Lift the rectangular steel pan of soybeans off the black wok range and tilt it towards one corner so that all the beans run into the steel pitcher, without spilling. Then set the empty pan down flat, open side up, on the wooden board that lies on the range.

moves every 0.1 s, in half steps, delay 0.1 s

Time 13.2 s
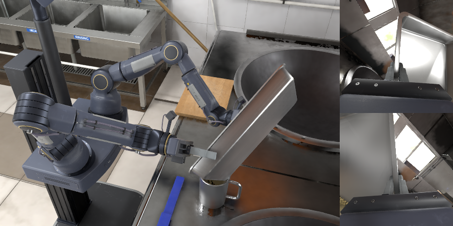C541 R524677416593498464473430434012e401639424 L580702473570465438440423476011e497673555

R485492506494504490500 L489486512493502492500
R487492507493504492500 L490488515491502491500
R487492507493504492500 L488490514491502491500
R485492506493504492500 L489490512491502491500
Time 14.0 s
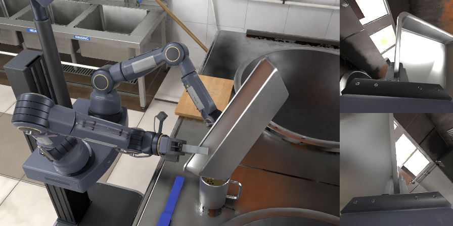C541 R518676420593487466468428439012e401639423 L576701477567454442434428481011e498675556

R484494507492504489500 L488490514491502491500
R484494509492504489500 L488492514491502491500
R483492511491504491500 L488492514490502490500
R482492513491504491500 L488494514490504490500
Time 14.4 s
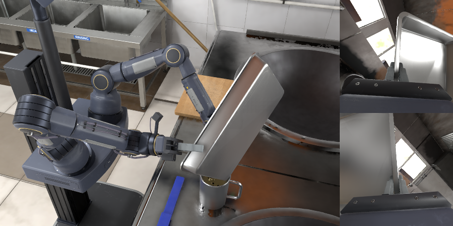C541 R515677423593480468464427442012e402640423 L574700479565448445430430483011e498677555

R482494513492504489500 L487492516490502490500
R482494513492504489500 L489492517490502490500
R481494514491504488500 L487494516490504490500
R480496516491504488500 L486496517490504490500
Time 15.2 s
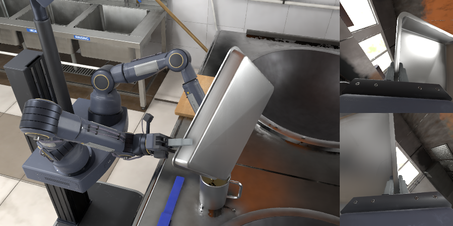C541 R508677431590466471456425451012e406642421 L569701484559434452423437492011e501683556

R476500519491504488500 L483498518489504487500
R475502520490504485500 L482500520489504487500
R475502520490504485500 L481500522489502487500e511534513
R476502519491504488500 L482500520489502487500e510534515
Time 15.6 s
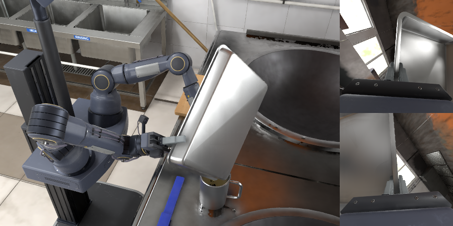C541 R503679436587458474450425457012e411645419 L566702487554427457418442496011e502687556

R484498512494504490500 L490498515
L495496509
R496492498
hold
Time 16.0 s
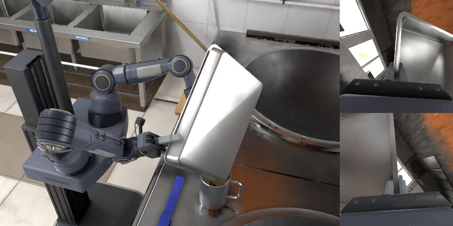C541 R500680439585453476447425460012e415647417 L564703489550423461416446498011e504691557

hold
hold
hold
hold
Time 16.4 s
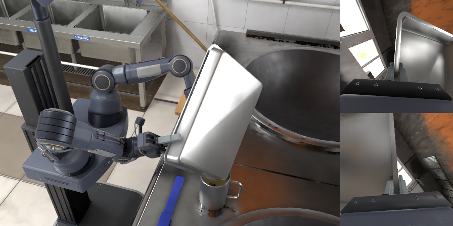C541 R500680439585453476447425460012e415647417 L564703489551423461416446498011e503691557

hold
hold
R503476490503504499500 L502478501501504498500
R511456483506504501500 L506460497505504503500
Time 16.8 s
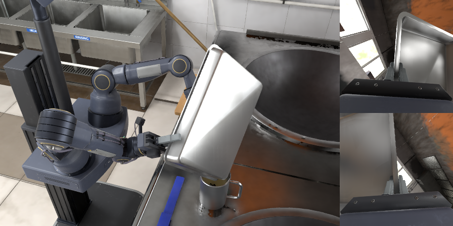C541 R500680439585453476447425460012e415647417 L564703489551423461416446498011e503691557

R520434481512504507500 L512434500512502507500
R528422486518504510500 L515422510517502511500
R526432515523504513500 L513426543522502514500
R520462546525504514500 L506450576524502515500
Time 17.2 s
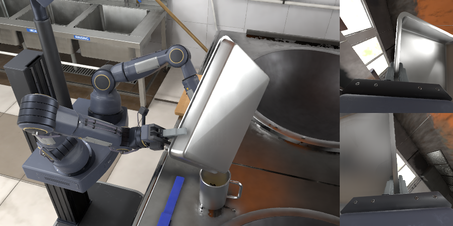C541 R505669436589463472454425453012e402638425 L567692489557431454421439493011e500679562

R514494570524502511500 L499480600523502513500e451424569
R507518579520502509500 L493502608521502512500
R502532583518502508500 L490520609519502511500
R503538582518500510500 L488526608518502512500
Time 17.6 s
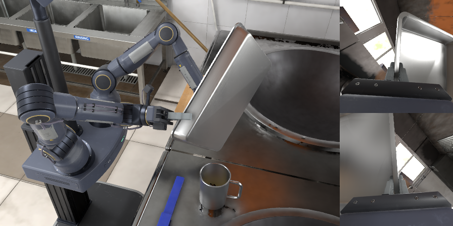C541 R509668450592480466463430439012e404636429 L568688507564448443429433481011e489662577

R507544579520500513500 L489532606519500515500
R507548579522500514500e587528512 L488534608523500517500
R509552578523500517500 L489536606523500520500
R511554575524500518500 L491540603522500522500
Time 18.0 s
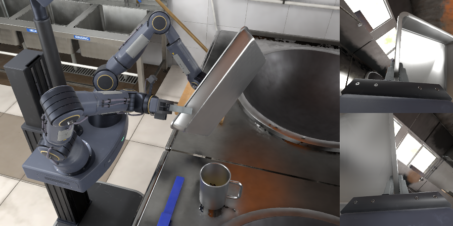C541 R510679468594497466472437428012e420640431 L566696530570466437437429468011e480655588

R514556574523500520500 L491542603524498522500
R516562575524498522500 L492546605525498525500
R514564574524498522500 L491546603525498525500
R513568576525500525500 L489550603524498527500
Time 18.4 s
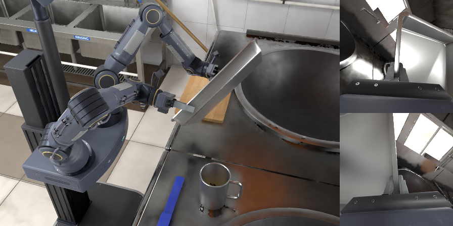C541 R514692486593520470484448416012e436647437 L565707552575492435451426453011e472650594

R510568577523500524500e568544538 L487550602522498526500
R508572577523500524500e567550539 L487552602522496526500
R506574576521500523500 L486552600520496525500
R502576579522500526500 L483554600520496525500e509510505
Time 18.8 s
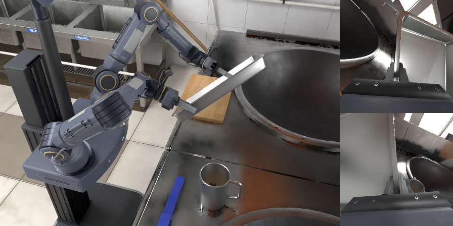C541 R516708503587544479496463407012e450656444 L563720573575521438468429438011e468648597

R499576580520498525500 L481554601520496525500
R497576580520498525500 L479554600520496525500
R492574580517500523500 L475554598517494523500
R490572579517500523500 L475552598517494523500
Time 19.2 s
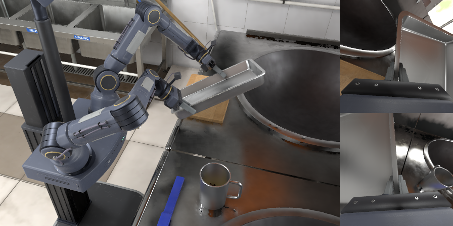C541 R517725522577563491505480402012e461667453 L559733595570546445484436425011e470651598

R488574585517500523500e536560554 L472552601517494523500
R487570582515498522500e533562557 L471548598515494522500
R480570585513500521500e527560563 L468550599513496521500
R479568584512500520500 L469548597513496518500
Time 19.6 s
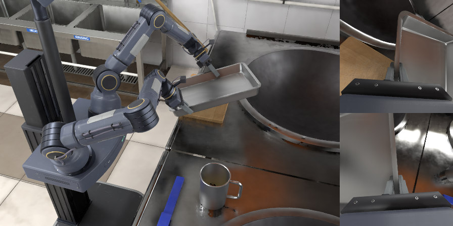C541 R515741541564577503510495401012e468679463 L554746616561565455497445416011e475656601

R479568584513500518500 L467548596513494518500
R478568581511500517500 L468548592512496516500
R478566573508500514500 L470548584508496514500
R481562560505500512500 L473546570508496511500
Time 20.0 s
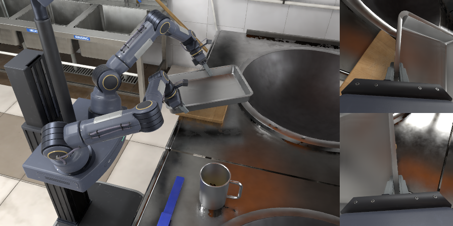C541 R511756560552585513512508401012e472691476 L548759637552578464506455411011e480666606

R485552540502500508500 L481538547505496507500
R489542519500502504500 L488530525
R492532507 L493522512500498500500
R496522500 L497514505
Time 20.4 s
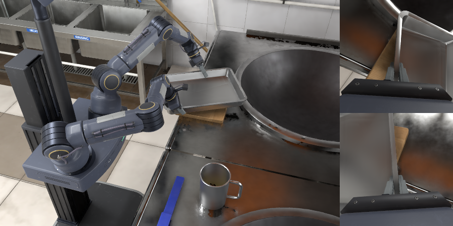C541 R508768571546587518513513402012e472699484 L544769648547583469510460409011e482675611

R497510496 L499502502
hold
hold
hold
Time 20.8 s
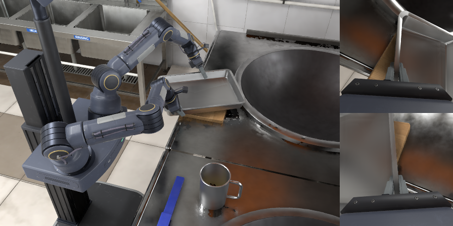C541 R508771571545587519513515402012e472701485 L543771648546583470511461408011e483677611

R496502495494502499528 L497502501495498497529
hold
hold
R496498498495502497500 L499500497
R498498499
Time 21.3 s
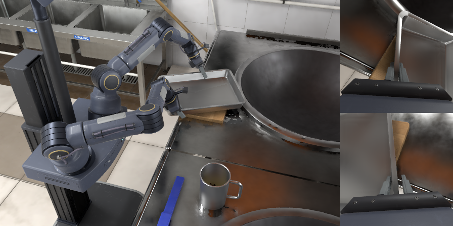C541 R508772571545588518512514402035e472701485 L543771649546584471512462408011e483677611

hold
hold
R498498499
R495486497 L496488500
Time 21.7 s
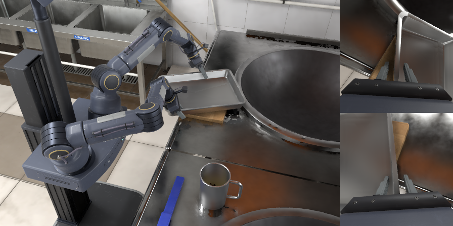C541 R508771571546587516512512401040e472701486 L543771649547583469512460409040e482677612

R489468494 L490470506
R485446490e500476488 L483448518
R482428488e498466483 L477432526
R475416484500500500540e495456479 L471422527500500500540
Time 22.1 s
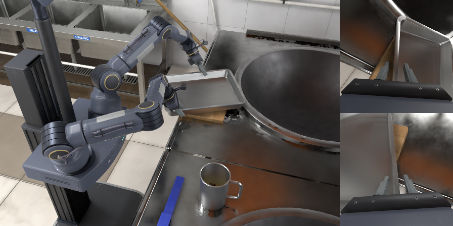C541 R506765570546587516512512401040e472697484 L542766651548582469511459409040e480674612

R468410480500500500540 L463416525500500500540
R463416472500500500540 L458420518500502500540
R460424469500500500540 L455428512500500500540
R460438469500500500540 L455442503500500500540
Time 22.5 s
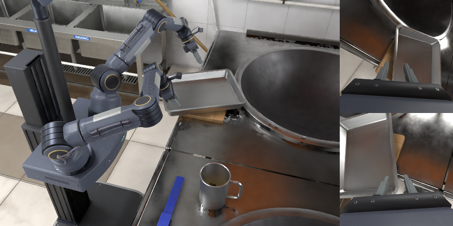C541 R500747566546587516512512401044e470686478 L535749656548582469511459409048e475666612

R465456472500500500540 L462458495500500500540e485474490
R475472479499500502537 L473474494500500500533
L486486497
hold
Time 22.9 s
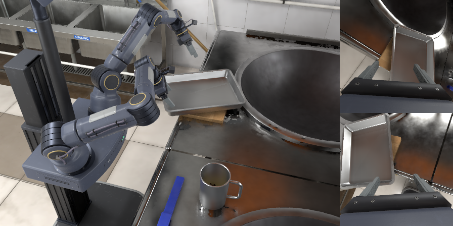C541 R493737560546587516512512401102e468679472 L527739656548582469511459409106e470658609

hold
hold
R496498498
L498498499
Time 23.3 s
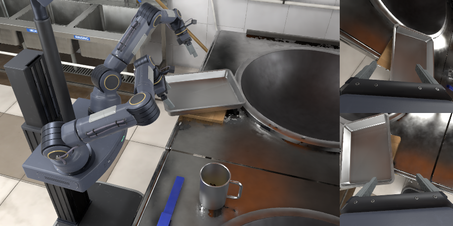C541 R493737560546588516512512401110e468679472 L527739657548582469511459409110e470658609

hold
hold
hold
hold
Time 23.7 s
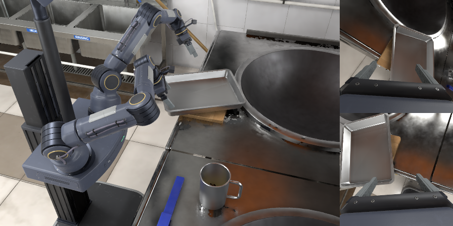C541 R493737560546588516512512401110e468679472 L527739657548582469511459409110e470658609

hold
hold
hold
hold
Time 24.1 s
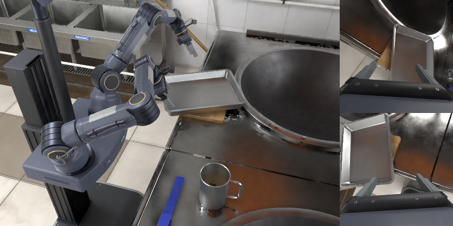C541 R493737560546588516512512401110e468679472 L527739657548582469511459409110e470658609

done
